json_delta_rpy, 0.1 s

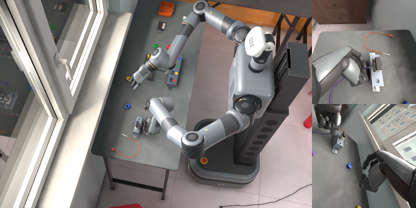R 613 -11 96, 38 7 -92, 51 82 27, 5, tips 18 31 107, 25 62 109, 6 44 75, -13 40 67. L 536 185 23, 53 -29 -79, 19 -87 45, 0, tips 17 -37 108, 24 -51 109, 6 -44 67, -13 -41 59. Base. Camera 426 1022 1776, 3 -49 -87, -99 -12 3

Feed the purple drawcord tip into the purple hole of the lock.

{"right": {"grip": 0.06}, "left": {"position": {"x": -0.2, "y": 0.2, "z": 1.4}, "rotation": {"roll": 0.2, "pitch": 3.8, "yaw": -1.2}, "middle": {"middle_x": 0.0, "middle_y": 0.0, "middle_z": -1.0}}}
